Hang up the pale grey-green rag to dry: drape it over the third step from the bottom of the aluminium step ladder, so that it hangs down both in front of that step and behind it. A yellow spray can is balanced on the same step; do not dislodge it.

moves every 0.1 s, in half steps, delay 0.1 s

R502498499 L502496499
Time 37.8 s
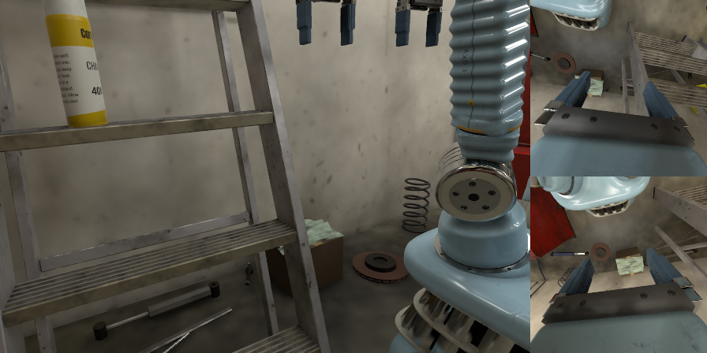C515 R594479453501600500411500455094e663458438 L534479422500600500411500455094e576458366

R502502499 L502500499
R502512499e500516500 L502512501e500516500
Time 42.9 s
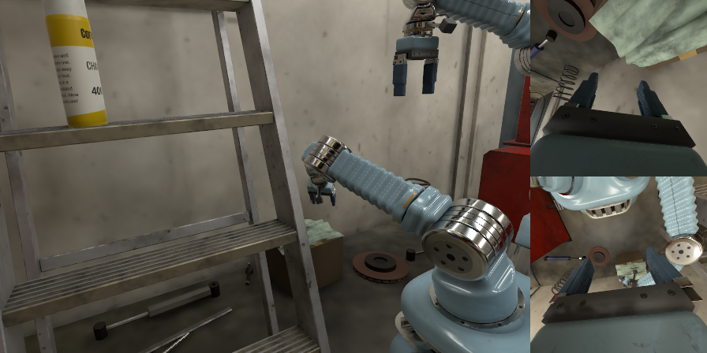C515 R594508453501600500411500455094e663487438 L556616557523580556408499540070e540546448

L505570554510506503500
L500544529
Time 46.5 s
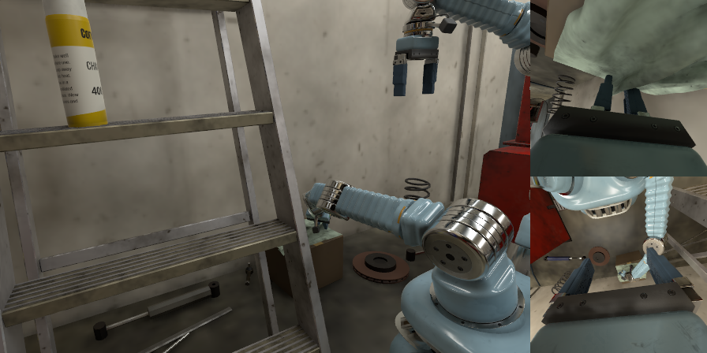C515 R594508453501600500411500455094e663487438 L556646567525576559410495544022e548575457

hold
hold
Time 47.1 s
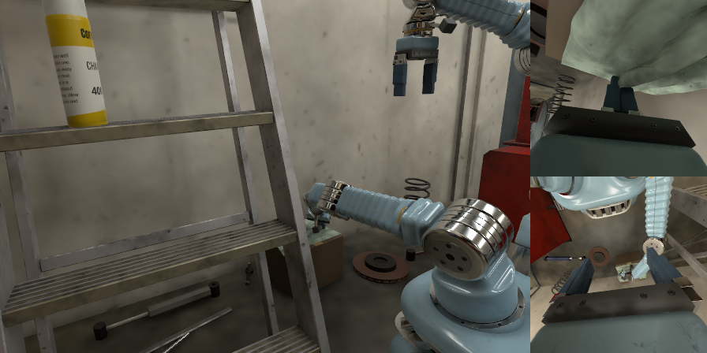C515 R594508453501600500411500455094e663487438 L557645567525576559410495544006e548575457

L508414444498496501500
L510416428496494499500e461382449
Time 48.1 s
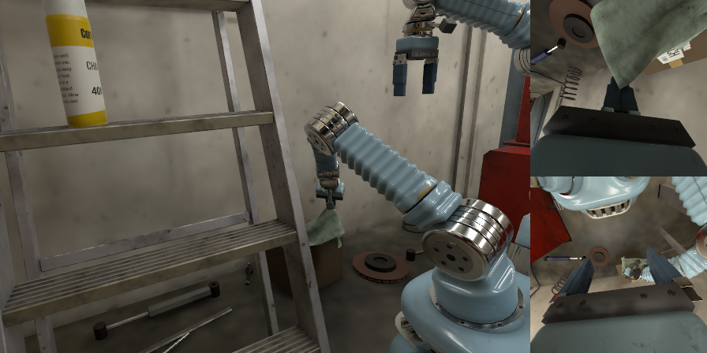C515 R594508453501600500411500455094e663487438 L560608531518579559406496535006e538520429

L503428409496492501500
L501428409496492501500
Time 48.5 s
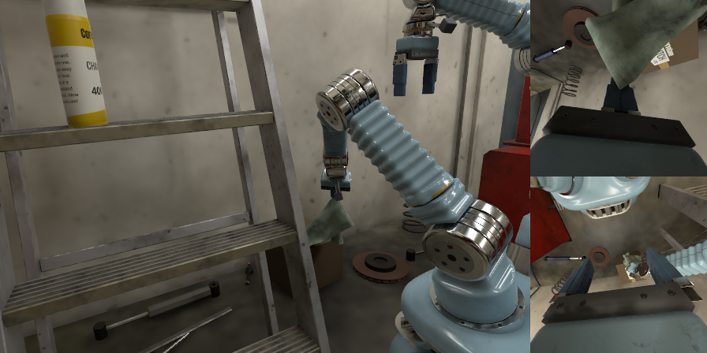C515 R594508453501600500411501455094e663487438 L560594513514580558404496529006e543505411

L495428409498492499500
L493428410498492499500
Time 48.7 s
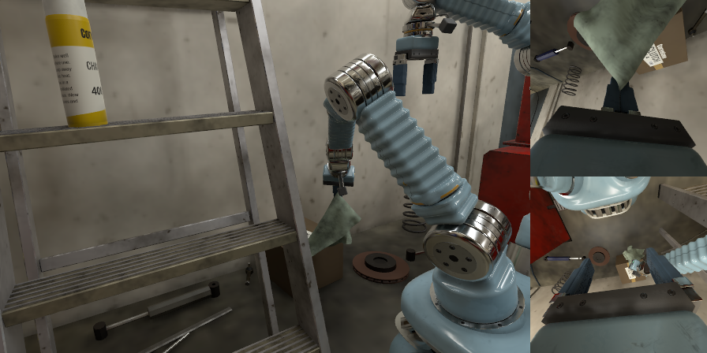C515 R594508453501600500411501455094e663487438 L559588503512581558404496526006e545499401

L489428409498490501500
L490432414498490501500
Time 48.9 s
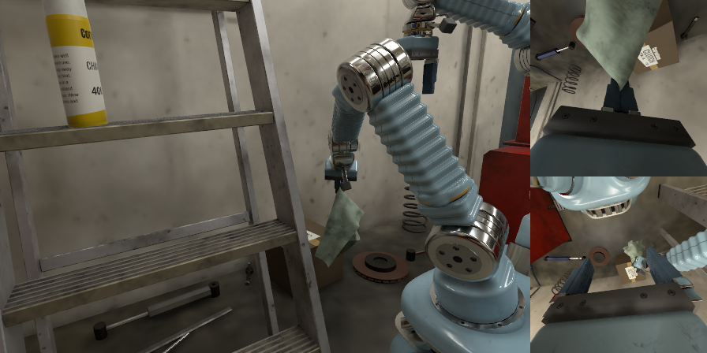C515 R594508453501600500411501455094e663487438 L558581494511581558403496523006e550495390

L491440424499492502500
L492456448
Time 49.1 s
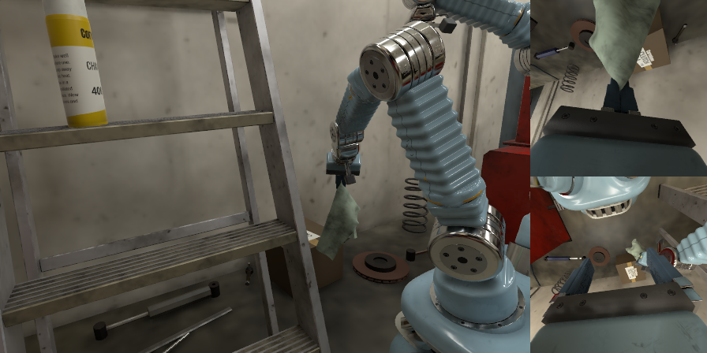C515 R594508453501600500411501455094e662487438 L557575485508581558402495519006e557491380

L497474474500498500500
hold
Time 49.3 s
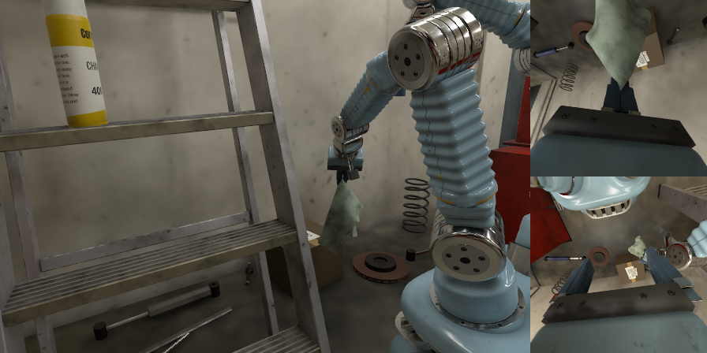C515 R594508453501600500411501455094e662487438 L556570479506581558402495517006e565489374

hold
hold
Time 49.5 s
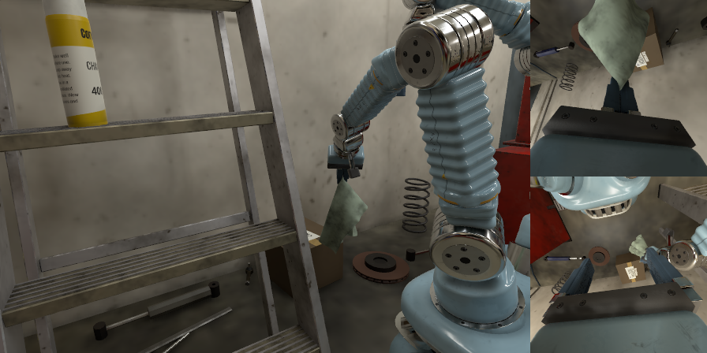C515 R594508453501600500411501455094e662487438 L556569478506581558402495517006e566488373

hold
hold
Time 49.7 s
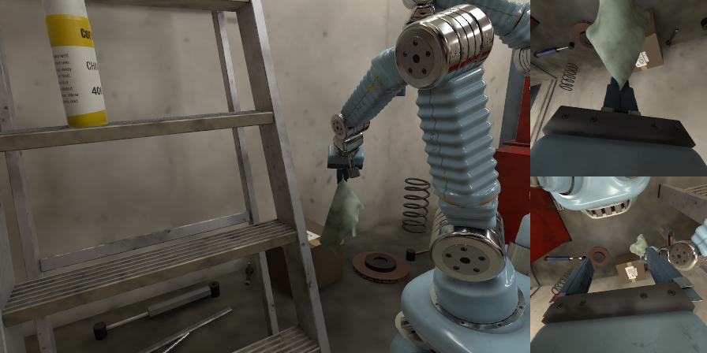C515 R594508453501600500411501455094e662487438 L556569479506581558402495517006e566488373

hold
hold
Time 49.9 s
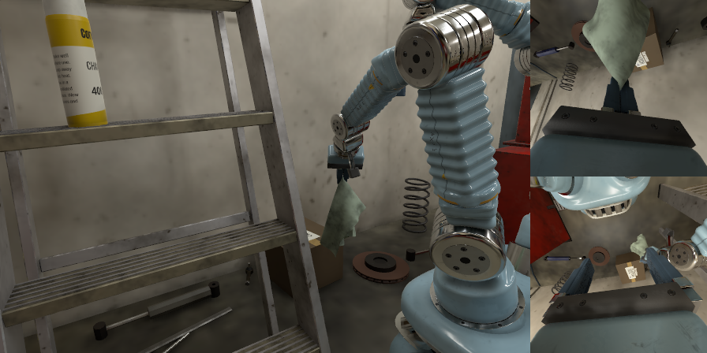C515 R594508453501600500411500455094e662487438 L556569479506581558402495517006e566488373

hold
hold
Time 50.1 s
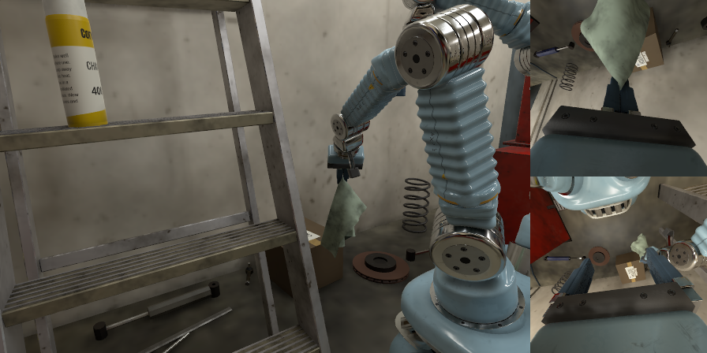C515 R594508453501600500411500455094e663487438 L556569479506581558402495517006e566488373

hold
hold
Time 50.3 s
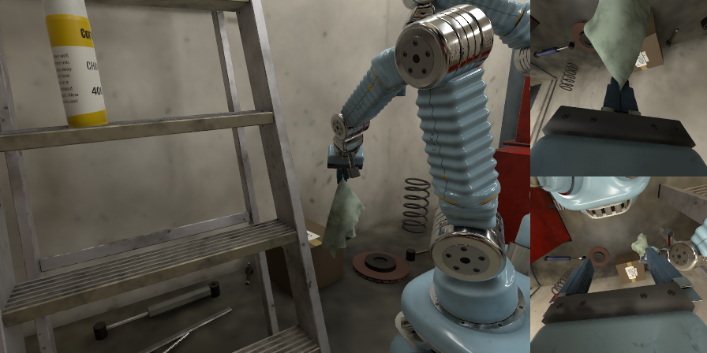C515 R594508453501600500411500455094e663487438 L556569479506581558402495517006e566488373

hold
hold
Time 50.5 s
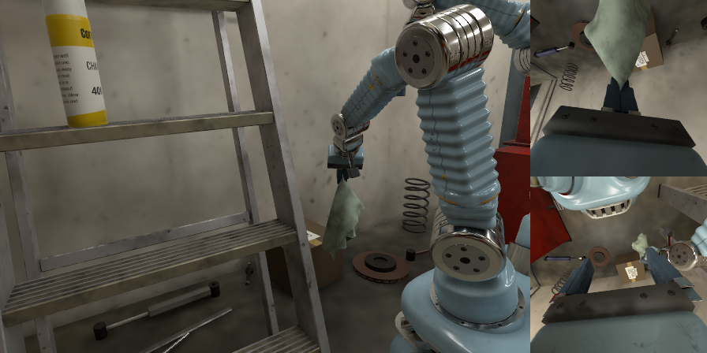C515 R594508453501600500411500455094e663487438 L556569479506581558402495517006e566488373

hold
hold
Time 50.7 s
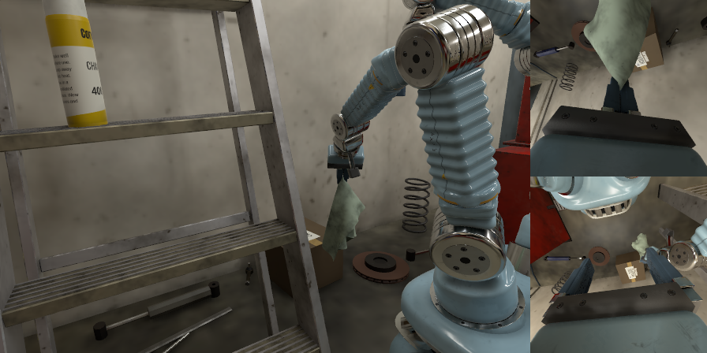C515 R594508453501600500411500455094e663487438 L556569479506581558402495517006e566488373

hold
hold
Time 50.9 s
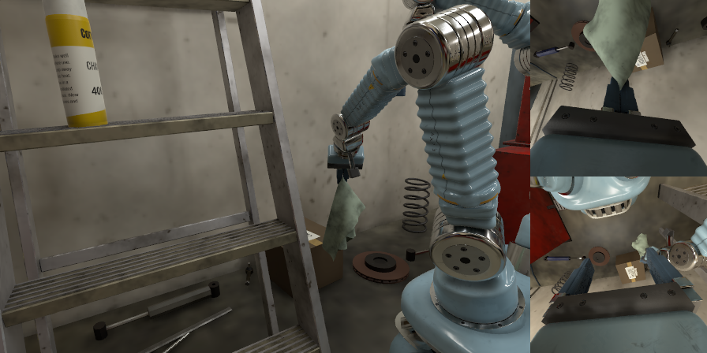C515 R594508453501600500411500455094e663487438 L556569479506581558402495517006e566488373

hold
hold
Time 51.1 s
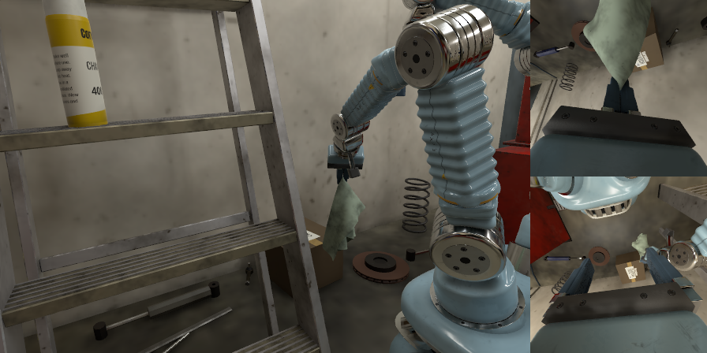C515 R594508453501600500411500455094e663487438 L556569479506581558402495517006e566488373

hold
hold
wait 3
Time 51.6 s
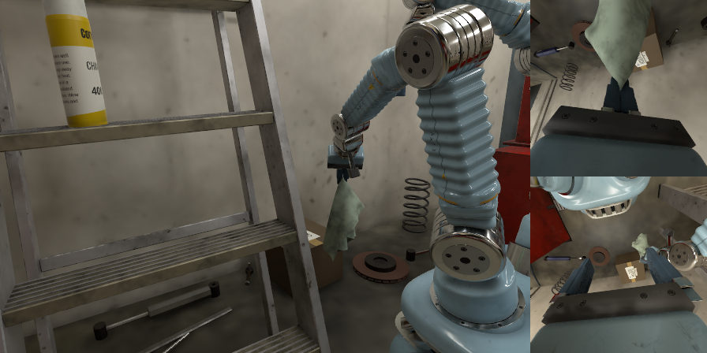C515 R594508453501600500411500455094e662487438 L556569479506581558402495517006e566488373

hold
hold
hold
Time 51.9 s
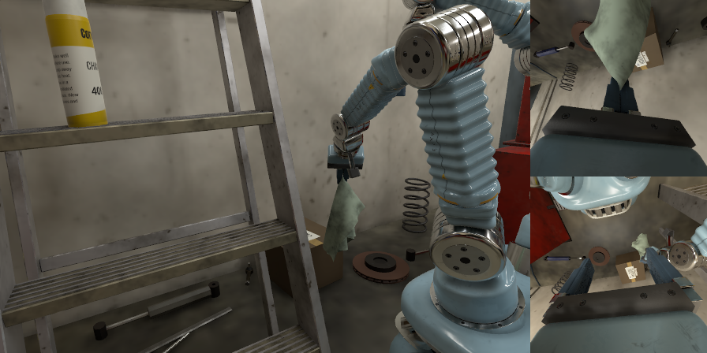C515 R594508453501600500411500455094e662487438 L556569479506581558402495517006e566488373

hold
hold
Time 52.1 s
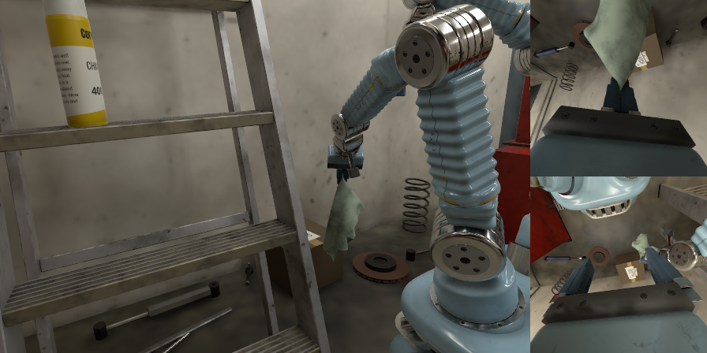C515 R594508453501600500411500455094e662487438 L556569479506581558402495517006e566488373

hold
hold
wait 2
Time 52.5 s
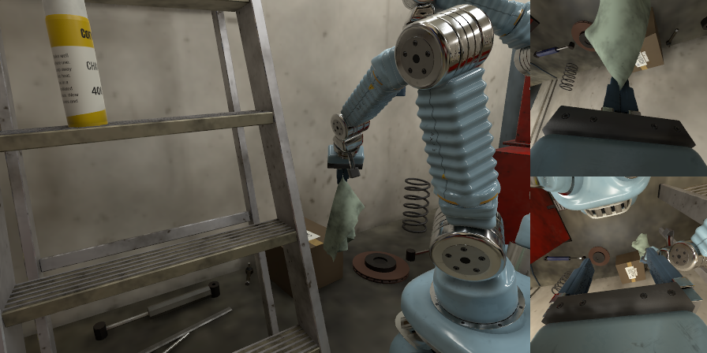C515 R594508453501600500411500455094e662487438 L556569479506581558402495517006e566488373

hold
hold
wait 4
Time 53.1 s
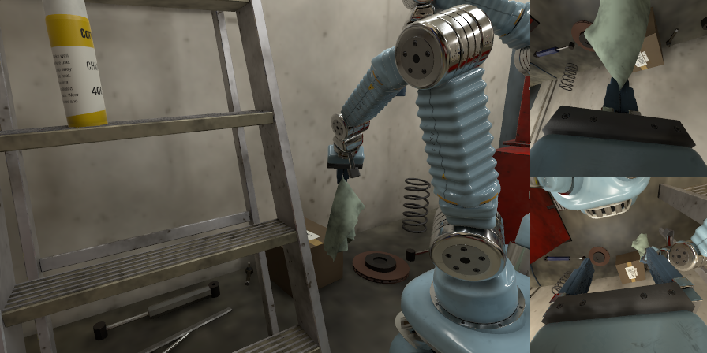C515 R594508453501600500411500455094e662487438 L556569479506581558402495517006e566488373

hold
hold
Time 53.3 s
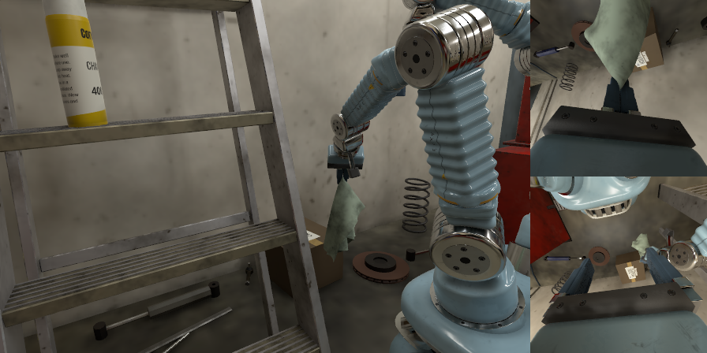C515 R594508453501600500411500455094e663487438 L556569479506581558402495517006e566488373

hold
hold
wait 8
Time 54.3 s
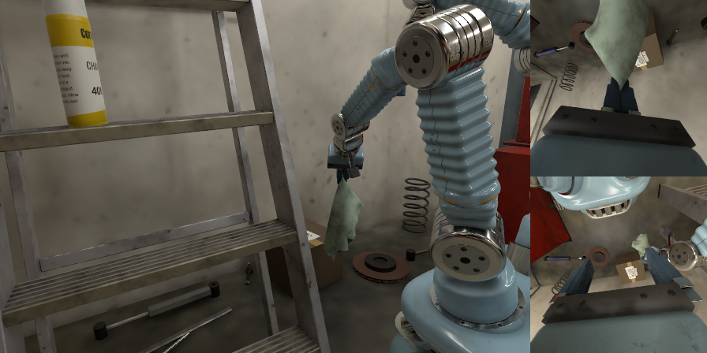C515 R594508453501600500411500455094e662487438 L556569479506581558402495517006e566488373

hold
hold
hold
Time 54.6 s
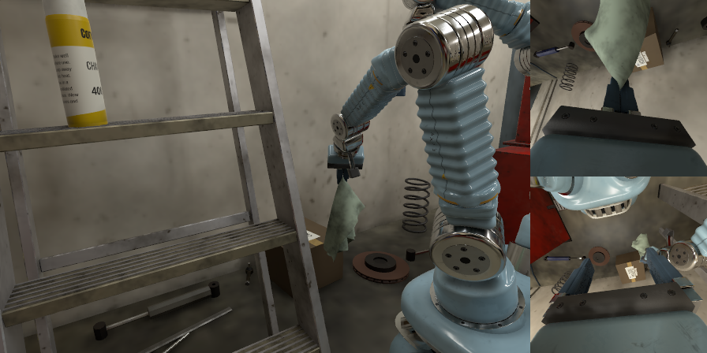C515 R594508453501600500411500455094e662487438 L556569479506581558402495517006e566488373

hold
hold
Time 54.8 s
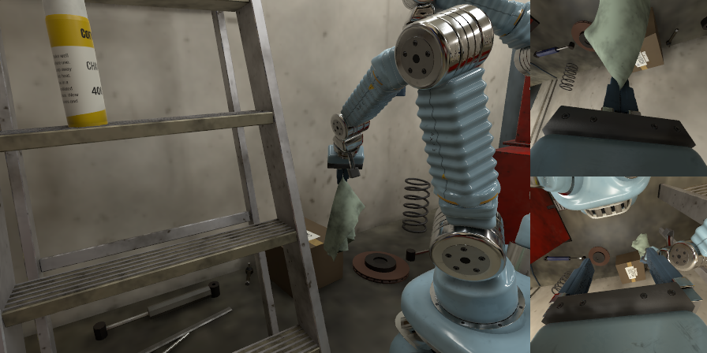C515 R594508453501600500411500455094e662487438 L556569479506581558402495517006e566488373

hold
hold
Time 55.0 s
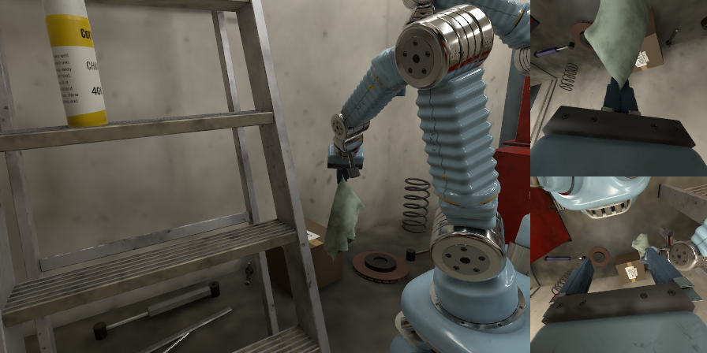C515 R594508453501600500411500455094e663487438 L556569479506581558402495517006e566488373

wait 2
L500494494
L494476469500496500500
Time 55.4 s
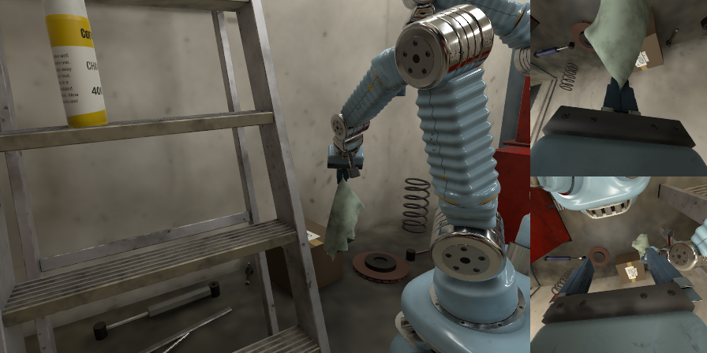C515 R594508453501600500411500455094e662487438 L556569479506581558402495517006e566488373

L491454439502492501500
L492438414501488502500
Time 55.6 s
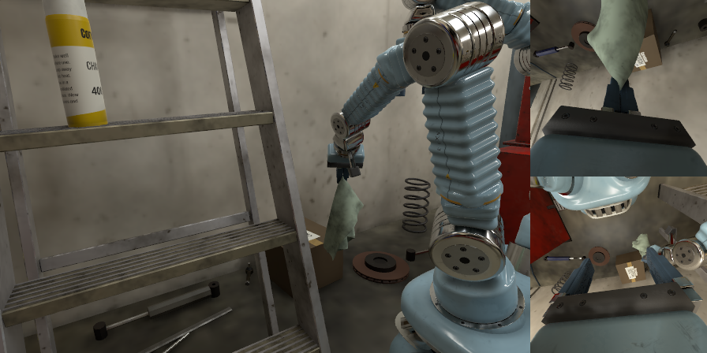C515 R594508453501600500411501455094e662487438 L555567475505581558401495515006e569488371

L494434405503488503500
L496434399504488501500
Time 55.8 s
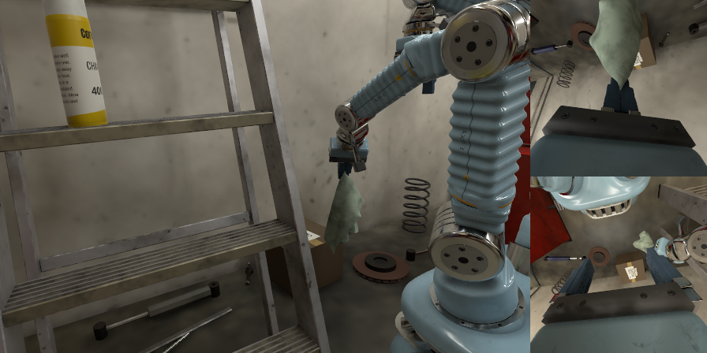C515 R594508453501600500411501455094e662487438 L554560466502580559401494511006e579487363

L499436396504488499500
L499438396504486499500e600538427
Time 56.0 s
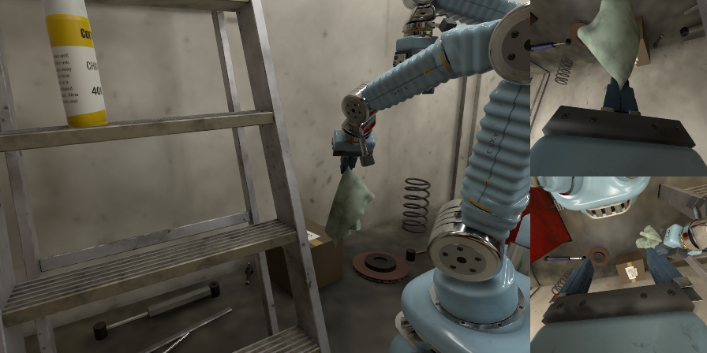C515 R594508453501600500411501455094e662487438 L553554456499579561400494507006e589489354

L497436397504486501500e596542436
L491434395506486502500e585544445
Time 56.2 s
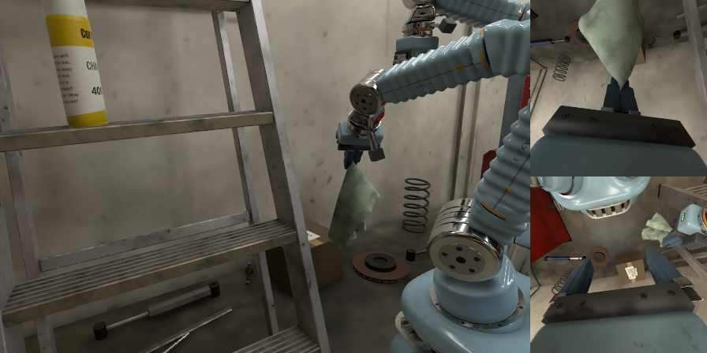C515 R594508453501600500411501455094e662487438 L553548446496578563400494502006e599493346

L486432398506488500500e570544452
L479432400506486500500
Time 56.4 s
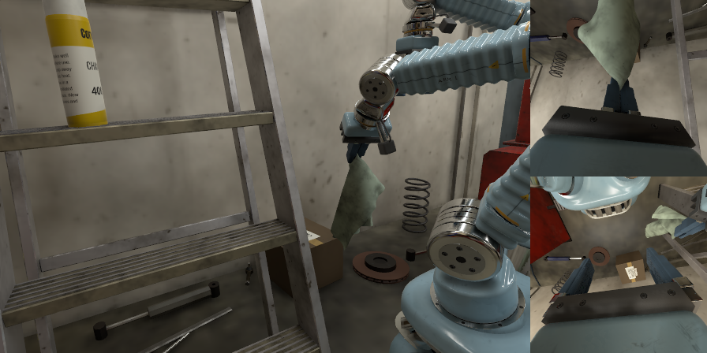C515 R594508453501600500411501455094e662487438 L552542435493576564400493497006e608498339

L472432402506486500500
L465430406506484502500
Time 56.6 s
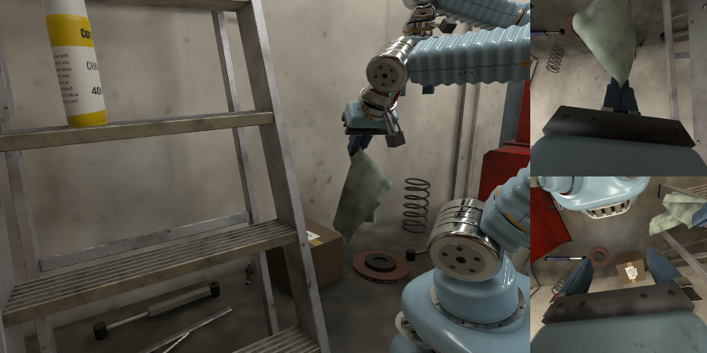C515 R594508453501600500411500455094e662487438 L549535425490574566401494492006e614502335

L457428411506484502500
L450426415508484502500
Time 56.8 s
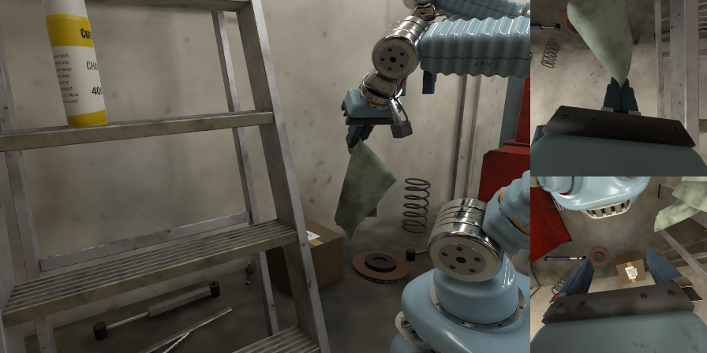C515 R594508453501600500411500455094e662487438 L546528416486573567401494487006e617505333

L442426421510486501500
L432426426510484501500e478488504
